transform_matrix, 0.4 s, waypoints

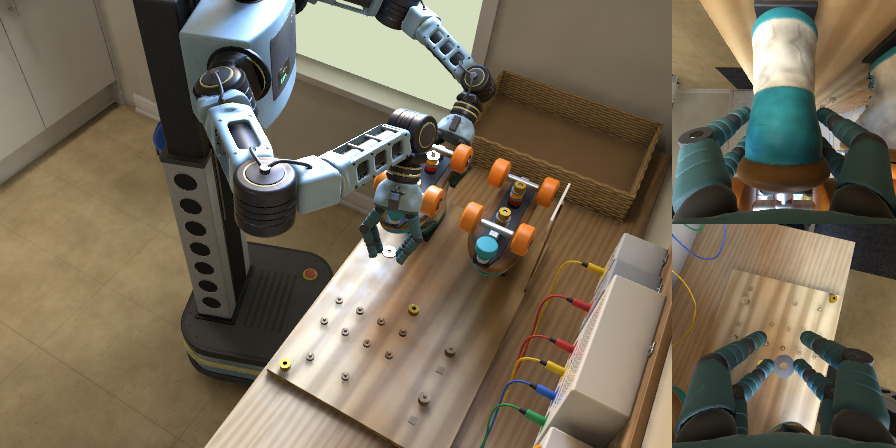R 395 -355 232, -3 -52 -85, -100 7 0, 34, tips 19 -25 131, 19 25 131, -19 18 133, -19 -19 134. L 466 -52 155, -28 -77 -57, 94 -34 0, 66, tips 19 41 131, 19 -41 131, -19 -42 131, -19 42 131. Base. Camera 418 -1084 1118, -11 65 -75, 98 19 2
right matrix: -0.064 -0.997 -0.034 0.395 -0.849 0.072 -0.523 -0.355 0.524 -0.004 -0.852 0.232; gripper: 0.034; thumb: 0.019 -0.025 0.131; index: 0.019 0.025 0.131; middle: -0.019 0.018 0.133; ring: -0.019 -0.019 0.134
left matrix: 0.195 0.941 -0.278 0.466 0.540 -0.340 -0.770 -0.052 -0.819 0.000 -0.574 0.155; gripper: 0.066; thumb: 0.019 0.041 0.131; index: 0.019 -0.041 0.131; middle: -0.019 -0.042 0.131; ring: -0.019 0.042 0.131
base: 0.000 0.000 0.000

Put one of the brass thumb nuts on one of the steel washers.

right matrix: -0.246 -0.956 -0.159 0.413 -0.813 0.292 -0.503 -0.221 0.528 0.006 -0.849 0.303; index: 0.019 0.024 0.131; middle: -0.019 0.014 0.132; ring: -0.019 -0.013 0.132
left matrix: 0.195 0.941 -0.277 0.466 0.539 -0.339 -0.771 -0.051 -0.819 0.001 -0.574 0.155; gripper: 0.052; thumb: 0.019 0.013 0.125; index: 0.020 0.002 0.118; middle: -0.018 0.001 0.118; ring: -0.017 -0.001 0.119
